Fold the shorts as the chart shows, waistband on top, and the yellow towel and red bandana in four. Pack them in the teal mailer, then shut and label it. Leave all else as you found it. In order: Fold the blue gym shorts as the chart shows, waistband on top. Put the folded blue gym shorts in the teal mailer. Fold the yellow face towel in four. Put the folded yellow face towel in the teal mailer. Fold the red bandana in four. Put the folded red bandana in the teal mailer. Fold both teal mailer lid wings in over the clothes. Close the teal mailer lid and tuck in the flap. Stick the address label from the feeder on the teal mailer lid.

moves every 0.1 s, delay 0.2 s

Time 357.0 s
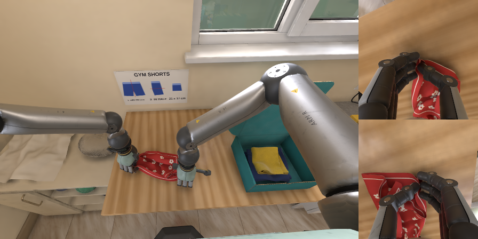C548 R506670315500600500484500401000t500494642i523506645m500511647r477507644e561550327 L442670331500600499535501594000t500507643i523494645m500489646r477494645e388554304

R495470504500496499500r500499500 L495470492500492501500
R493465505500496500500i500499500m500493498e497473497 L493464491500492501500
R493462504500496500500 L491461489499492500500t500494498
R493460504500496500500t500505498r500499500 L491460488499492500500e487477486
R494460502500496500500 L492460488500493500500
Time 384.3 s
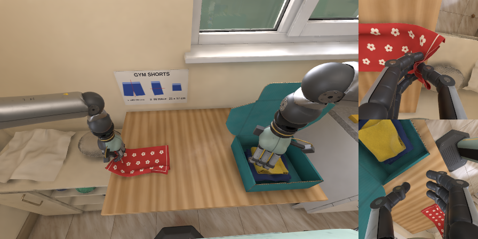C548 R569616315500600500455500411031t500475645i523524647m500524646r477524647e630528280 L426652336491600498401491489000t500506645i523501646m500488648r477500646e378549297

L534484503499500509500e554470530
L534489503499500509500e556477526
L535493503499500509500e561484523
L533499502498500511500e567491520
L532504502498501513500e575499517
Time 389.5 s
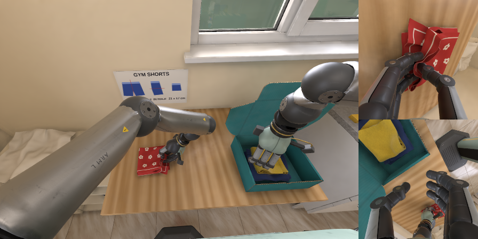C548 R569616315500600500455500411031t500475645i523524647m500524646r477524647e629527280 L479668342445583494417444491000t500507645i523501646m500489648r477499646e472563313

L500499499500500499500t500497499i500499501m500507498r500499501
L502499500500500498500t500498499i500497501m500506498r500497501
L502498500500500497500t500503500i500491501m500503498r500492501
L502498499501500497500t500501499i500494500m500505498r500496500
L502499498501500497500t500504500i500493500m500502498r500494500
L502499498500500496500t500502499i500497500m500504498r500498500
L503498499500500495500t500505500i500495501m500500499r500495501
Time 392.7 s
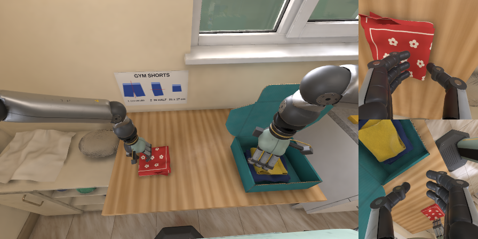C548 R569618315500600500455500411031t500475645i523524647m500524646r477524647e631528281 L452663340510599501401510489032t500525645i523476647m500476647r477476647e392548308

hold
Re499504500 L497507498
L494515498500501500500t500501500r500499500
L494516498500502500500
L497512499
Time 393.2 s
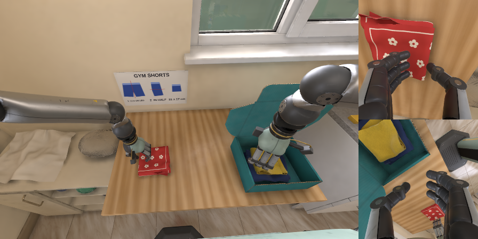C548 R569617315500600500455500411031t500475645i523524647m500524646r477524647e630528280 L451663340510599501401510489032t500525645i523476647m500476647r477476647e391549308

L499512498
L500510498
L499507499
L499506499t500498500i500502500m500502500r500502500
L500504499501500499500t500498500i500501500m500501500r500501500
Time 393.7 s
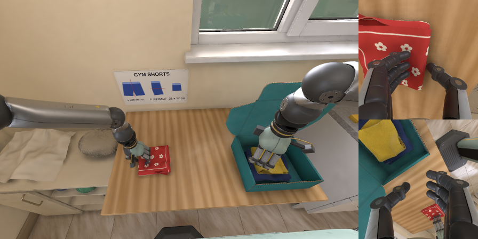C548 R569616315500600500455500411031t500475645i523524647m500524646r477524647e630528280 L450670339510599501401510491033t500526645i523476647m500476647r477475647e391553308

L501503499501500498500t500495499i500503499m500503499r500503499
L502503500500500497500t500491498i500504499m500504499r500504499
L503503500500500497500t500492498m500503499
L502503499500500497500t500492498i500504499m500504499r500504499
L502501498500500497500t500493498i500504499m500504499r500504499
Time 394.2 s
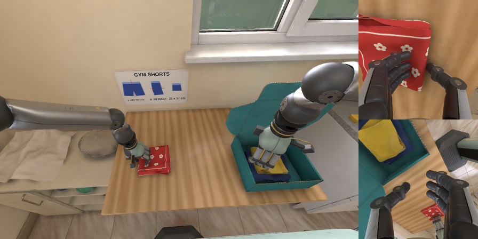C548 R569616316500600500455500411031t500475645i523524647m500524646r477524647e630528281 L450671340511599501401511491027t500523644i523478646m500478646r477478646e391554308

L502501498500500497500t500495499
L502500499501500497500t500496500i500503500m500503500r500503500
L501500499501500497500t500497500i500503500m500503500r500503500
hold
L501500499500500498500t500497500i500503500m500504500r500503500
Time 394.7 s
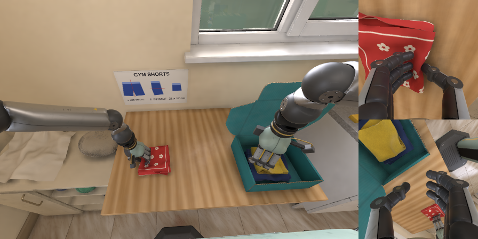C548 R569616315500600500455500411031t500475645i523524647m500524646r477524647e630528280 L451672340516599502402516491013t500514641i523483645m500483645r477483645e389555306

L502500499500500497500
Lt500497500i500503500r500502500
L501500499500500498500t500497500m500505499r500502500
L501500499500500498500t500496499i500502500r500502500
L500500499500500498500i500502500r500503500
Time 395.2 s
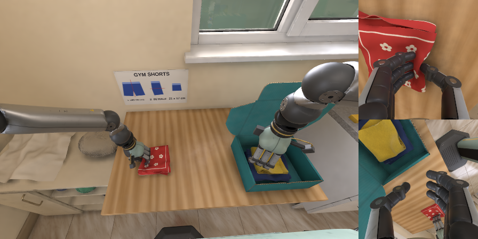C548 R569616315500600500455500411031t500475645i523524647m500524646r477524647e630528280 L452672340520598502402520491010t500512642i523486645m500484646r477486645e388555305

Lt500496499i500502500m500504499
L500500499501500499500i500502499m500504499
L500500499i500503499r500502499
Lt500497499m500504499r500502499
Li500502500
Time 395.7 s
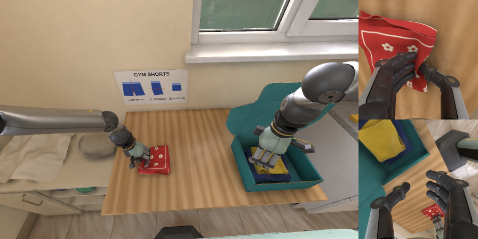C548 R569616315500600500455500411031t500475645i523524647m500524646r477524647e630528280 L452672340522597502403522491004t500509641i523489645m500487645r477488645e386556304

Lr500502500
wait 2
L500497499m500504499
L500494499t500497499
L501491499i500501500r500501500e503493503
L503488499
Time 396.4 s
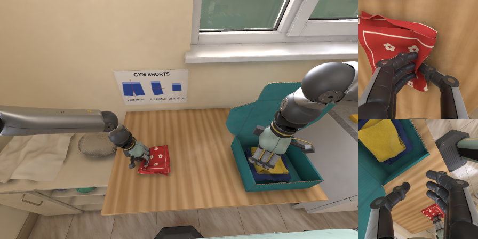C548 R569616315500600500455500411031t500475645i523524647m500524646r477524647e630528280 L452671340522597502403523491002t500508641i523491645m500488645r477490645e386556304

L505484499500501500500i500502500m500504499
L507481499t500497499
L512476499500501501500r500502499
L515474498t500496499
L516472497499501501500r500502500
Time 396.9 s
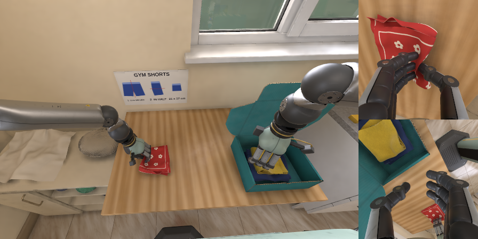C548 R569617315500600500455500411031t500475645i523524647m500524646r477524647e630528280 L455663340522597502403522492002t500508642i523492645m500488646r477491645e386551304

L517470497
L518469497500501501500i500502499m500505499e513481507
L518469497500501502500t500496499
L518468497
L519467497500500501500m500506498r500501499
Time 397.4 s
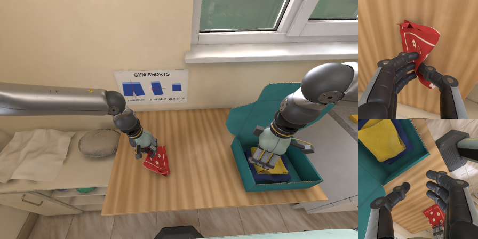C548 R569616315500600500455500411031t500475645i523524647m500524646r477524647e630528280 L465647339520598502402520494002t500508642i523492645m500488646r477492645e390543307

L519467496500501502500t500495498r500502499
L519467497i500503499
L519468497499501501500e517479504
L519468496499500501500
L519469495500500502500i500502500
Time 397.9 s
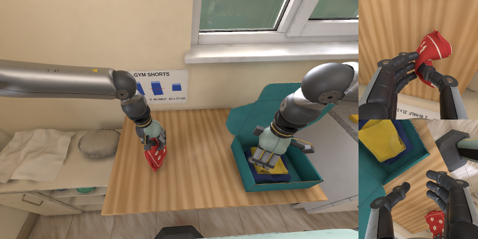C548 R569616315500600500455500411031t500475645i523524647m500524646r477524647e630528280 L475629337517598501402517495002t500507642i523492645m500488647r477493645e397533310

L518470495500500502500
L518470495
L517471496500500501500
L510482497
hold
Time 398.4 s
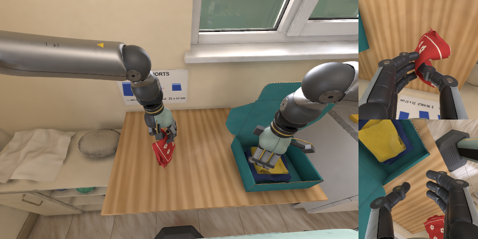C548 R569616315500600500455500411031t500475645i523524647m500524646r477524647e630527280 L486613335515599501401515495002t500507642i523493645m500488647r477493645e406522311

hold
L498500499
hold
hold
hold
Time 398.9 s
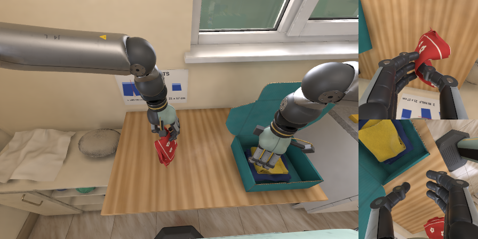C548 R569616315500600500455500411031t500475645i523524647m500524646r477524647e630527280 L487610335514599501401514495002t500507642i523493645m500488647r477493645e409519311

hold
hold
hold
hold
hold
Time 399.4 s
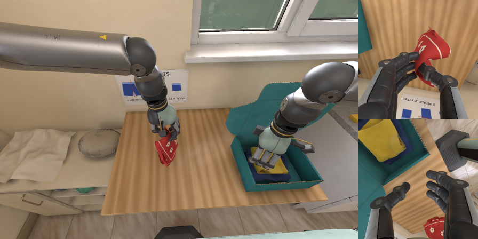C548 R569616315500600500455500411031t500475645i523524647m500524646r477524647e630528280 L487610335514599501401514495002t500507642i523493645m500488647r477493645e409519311

hold
hold
hold
hold
hold
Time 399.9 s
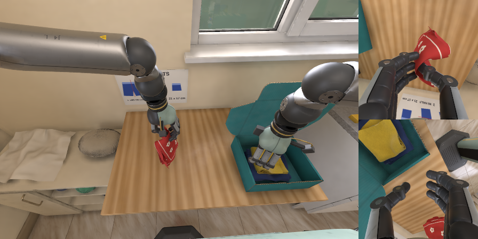C548 R569616315500600500455500411031t500475645i523524647m500524646r477524647e630527280 L487610335514599501401514495002t500507642i523493645m500488647r477493645e409519311

hold
hold
hold
hold
hold
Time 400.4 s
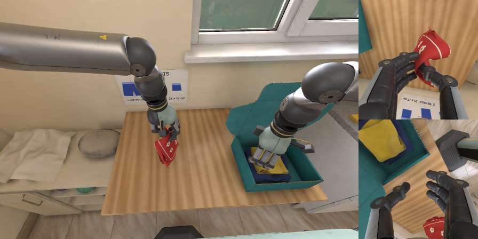C548 R569616315500600500455500411031t500475645i523524647m500524646r477524647e630527280 L487610335514599501401514495002t500507642i523493645m500488647r477493645e409519311

hold
hold
hold
hold
hold
hold
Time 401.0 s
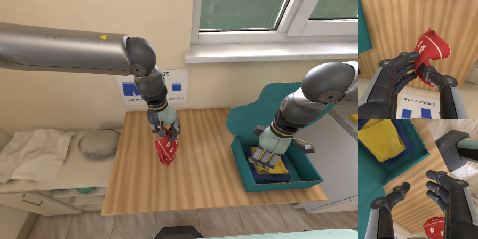C548 R569616315500600500455500411031t500475645i523524647m500524646r477524647e630527280 L487610335514599501401514495002t500507642i523493645m500488647r477493645e409519311

hold
B500499500
B500495500
B499488500
B498480500
B498472500
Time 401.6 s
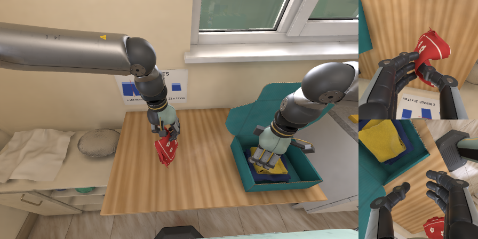C548 R569616315500600500455500411031t500475645i523524647m500524646r477524647e630528280 L488610335514599501401514495002t500507642i523493645m500488647r477493645e410519311

B498465500
B497459500
B496453500
B496448501
B496444501
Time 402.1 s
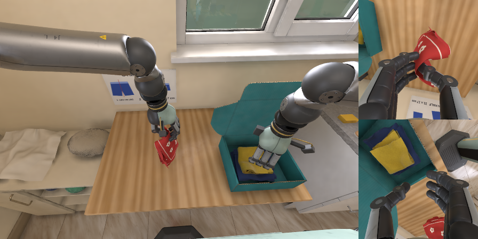C548 R569616315500600500455500411031t500475645i523524647m500524646r477524647e628527280 L488610335514599501401514495002t500507642i523493645m500488647r477493645e407519311

B496442500
B496438500
B495436501
B495436500
B495437500
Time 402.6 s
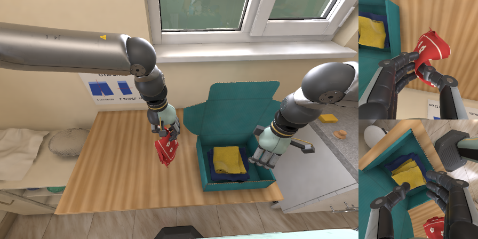C548 R569616315500600500455500411031t500475645i523524647m500524646r477524647e627528280 L488610335514599501401514495002t500507642i523493645m500488647r477493645e406519311

B496437500
B496439501
B496443501
B496447500
B496451500
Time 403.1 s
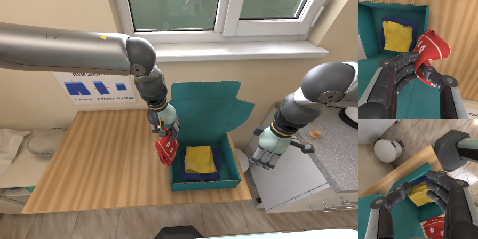C548 R569616315500600500455500411031t500475645i523524647m500524646r477524647e626527280 L487610335514599501401514495002t500507642i523493645m500488647r477493645e405519311

B497458500
B497463500
B498470500
B499477500
B499484500
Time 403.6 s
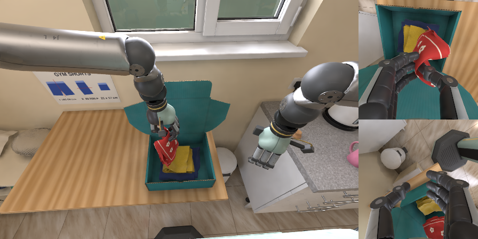C548 R568616315500600500455500411031t500475645i523524647m500524646r477524647e627527281 L487610335514599501401514495002t500507642i523493645m500488647r477493645e406519311

B499492501
hold
hold
hold
hold
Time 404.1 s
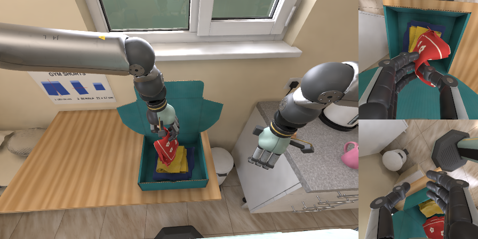C548 R568616315500600500455500411031t500475645i523524647m500524646r477524647e629527281 L487610335514599501401514495002t500507642i523493645m500488647r477493645e408519311

hold
hold
hold
hold
hold
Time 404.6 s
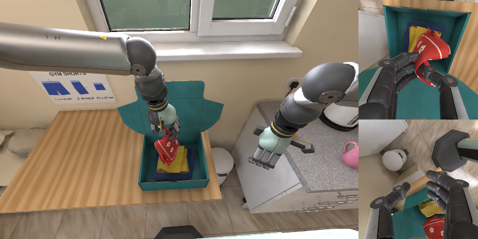C548 R569616315500600500455500411031t500475645i523524647m500524646r477524647e630528280 L487610335514599501401514495002t500507642i523493645m500488647r477493645e409519311

L498499499
hold
L507501500500500499500
L522506501500500498500
L531509502500500497500
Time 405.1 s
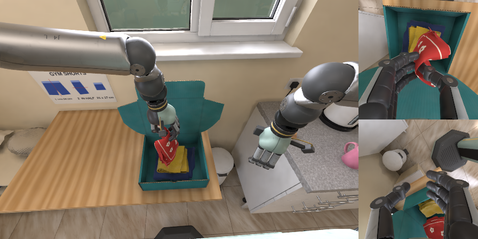C548 R569616315500600500455500411031t500475645i523524647m500524646r477524647e630527280 L488610335514599501401514495002t500507642i523493645m500488647r477493645e409519311

L531510503500500497500
L526511503501500496500
L522511502501500496500
L516511501500500496500
L510512501501501496500e507510504
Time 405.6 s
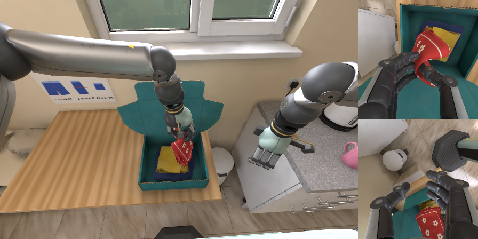C548 R569616315500600500455500411031t500475645i523524647m500524646r477524647e630527280 L503616337520598501402520495002t500507642i523493645m500488647r477493645e419524315

L506513500501501496500e499508502
L502514500500500496500
L500515500500500495500
L499515500501500495500
L496514499501500495500
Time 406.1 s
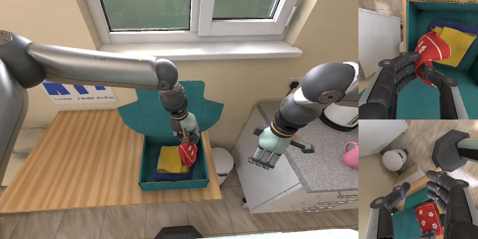C548 R569616315500600500455500411031t500475645i523524647m500524646r477524647e630527280 L508623338526596501404526495002t500507642i523493645m500488647r477493645e421530317

L492513498500500495500
L486512498500500495500
L481512498501500495500
L479513498501500495500
L478514498500500495500
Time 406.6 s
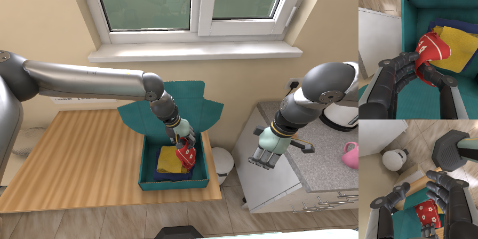C548 R569616315500600500455500411031t500475645i523524647m500524646r477524647e630527280 L504631338535594501406535496002t500507642i523493645m500488647r477493645e412538317

L478516498500500496500
L478517498500500496500e477513490
L478518497500500496500e479513489
L477519498501500497500e481512489
L479519498501500497500e483511490
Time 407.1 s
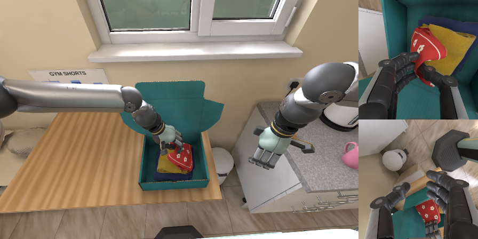C548 R569616315500600500455500411031t500475645i523524647m500524646r477524647e630528280 L493640338543590502410543496002t500507642i523493645m500488647r477493645e398545312

L480519498e486512491
L483518498500500498500e488514492
L486516499e492510494
L488515498
L490512499
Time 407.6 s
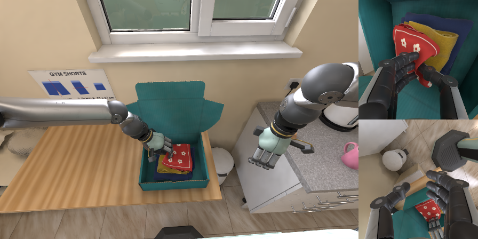C548 R569616315500600500455500411031t500475645i523524647m500524646r477524647e630527280 L483651337547588502412547496002t500507642i523493645m500488647r477493645e389552306

L492510498
hold
L499500499
hold
hold
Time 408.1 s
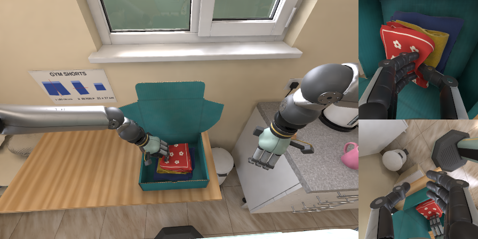C548 R569617315500600500455500411031t500475645i523524647m500524646r477524647e630528280 L479657337547588502412547496002t500507642i523493646m500488647r477493645e387556304

hold
L498500499
L497500499
L496500498
L497500498r500501500
L498500499t500497499i500501499m500505498r500500501
Lt500503501i500497500m500502499r500496501
L499499499500500501500t500508502i500493501m500498500r500493501
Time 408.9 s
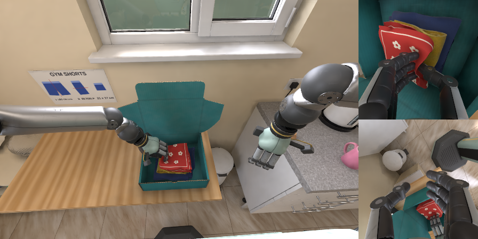C548 R569617315500600500455500411031t500475645i523524647m500524646r477524647e630528280 L478657337547588502412547496002t500507642i523493646m500488647r477493645e386556304

Lt500507502i500495501m500499500r500495501
Lt500509502i500494501m500495500r500494501
Lt500504501i500498500m500498500r500497500
L499498499500500501500t500506500i500495500m500495500r500495500
L498498499t500507500i500494500m500494500r500493500
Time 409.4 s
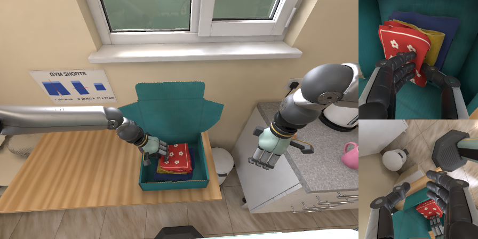C548 R569617315500600500455500411031t500475645i523524647m500524646r477524647e630528280 L478657337546589502411546496010t500514644i523487646m500487646r477487646e386556304

L497498499500500502500t500506500i500494500
L495498499500500504500
L493496499500500506500
L491495498500499506500
L490494498500500505500
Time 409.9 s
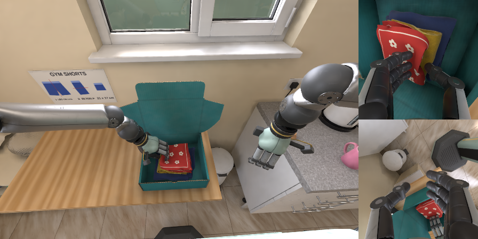C548 R569617315500600500455500411031t500475645i523524647m500524646r477524647e630528280 L477656337543590502410543496024t500522645i523480646m500480646r477479646e387554305

L490493498499500505500
L492490498499500506500
L493487499500500506500
L494484499500500506500e507485504
L495481499500501505500t500501500i500499500m500499500e506482503
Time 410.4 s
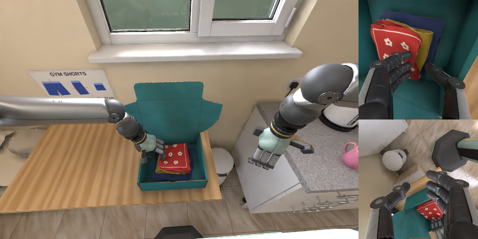C548 R569617315500600500455500411031t500475645i523524647m500524646r477524647e630528280 L472653337533595501406533495026t500523645i523479646m500479646r477479646e389549306

L494480498500504504500
L493480498500507504500i500498500m500498500r500499500
L493480499500509504500t500501500i500499500
L494478498500509503500t500502500i500498500r500498500
L493477498500509503500i500499500m500499500
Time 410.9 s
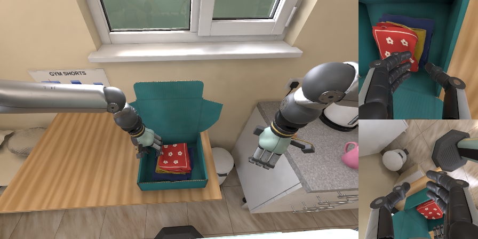C548 R569616315500600500455500411031t500475645i523524647m500524646r477524647e630527280 L468642336524597500403524501027t500523645i523478646m500478646r477479646e390540307

L492476498500509503500t500502500i500498500m500498500r500498500
L493475498501509503500e503480497
L493474497501509503500t500502500m500498500r500498500
L492473497500509504500i500499500
L493473498500509503500
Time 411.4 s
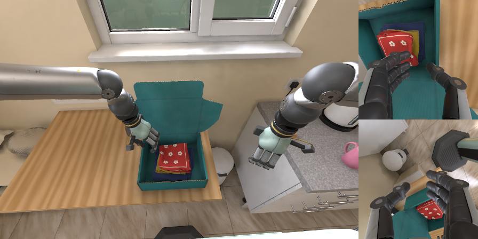C548 R569616315500600500455500411031t500475645i523524647m500524646r477524647e630527280 L465630336518598498403518518032t500525645i523476646m500476647r477476647e391530305

L496484498500505502500
hold
L499499499
R499499499
B499500500
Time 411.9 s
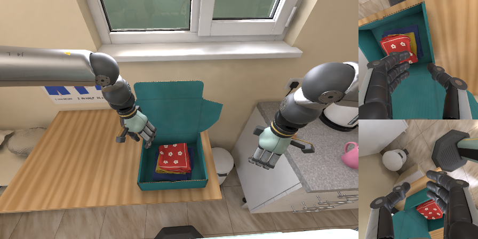C548 R569616315500600500455500411031t500475645i523524647m500524646r477524647e630528280 L462620335513599496405514529034t500527645i523475646m500475647r477475647e391523303

B491501500
B477501500
B462502499
B451503499
B447503499
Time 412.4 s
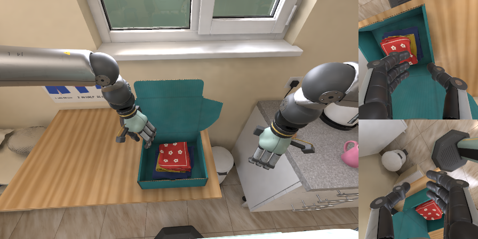C549 R569616314500600499455499411031t500475645i523524647m500524646r477524647e630527277 L462620334513599495405514529034t500527645i523475646m500475647r477475647e391523300

B449502499
B458502499
B471502500
B487501500
hold
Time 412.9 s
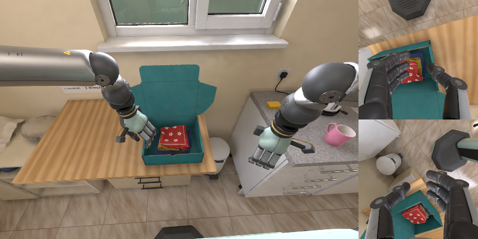C548 R569616316500600501455501411031t500475645i523524647m500524646r477524647e630528283 L462619337513599497405513529034t500527645i523475646m500475647r477475647e391523306

hold
hold
hold
L500497494
hold
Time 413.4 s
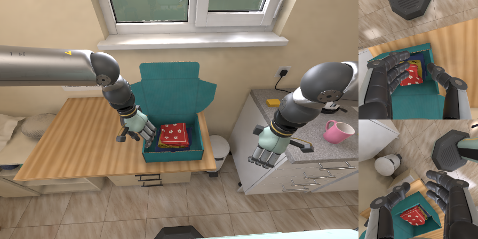C548 R569616315500600500455500411031t500475645i523524647m500524646r477524647e630527279 L462620335513599496405514529034t500527645i523475646m500475647r477475647e391523302

hold
hold
hold
hold
R499495498e499496501 L499495498e501497501
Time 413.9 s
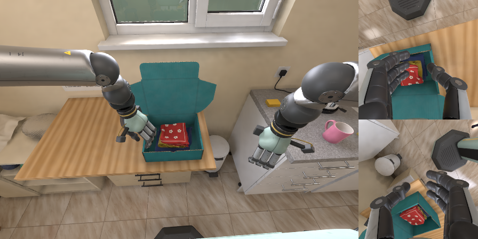C548 R569616315500600500455500411031t500475645i523524647m500524646r477524647e630527281 L462620336513599496405514529034t500527645i523475646m500475647r477475647e391523303

R499487498e499488501 L499487498e501489501
R499480498e499481501 L500480498e501482501
R500476498e499479501 L500476499e501479500
R500476499e499479501 L499476499e501479500
R499479499e499480502 L499480499e501481501
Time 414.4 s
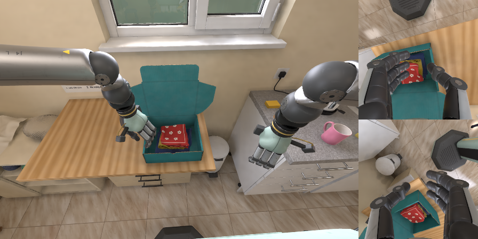C548 R569615315500600500455500411031t500475645i523524647m500524646r477524647e630527280 L462619335513599496405514529034t500527645i523475646m500475647r477475647e391523303

R499486499e499482504 L499487499e501484503
L499494499
hold
hold
hold
